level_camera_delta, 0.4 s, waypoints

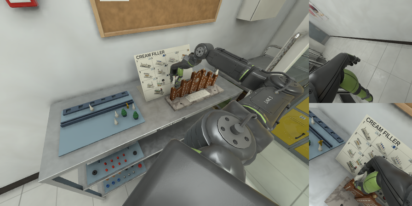R 115 398 569, -12 99 -11, -67 0 74, 7, tips 15 31 124, 15 60 126, 7 45 63, -10 43 56, -22 42 51. L -492 308 -310, -1 100 0, 99 1 -10, 96, tips 15 12 123, 21 -106 124, 4 -106 125, -13 -107 122, -28 -104 102. Base. Head -52 46. Camera 564, 0 72 70, 100 0 0

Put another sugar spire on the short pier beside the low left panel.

R501507498501500500493t500509497i501491497m500500501r500500501l501500500 L500500500 B500500500
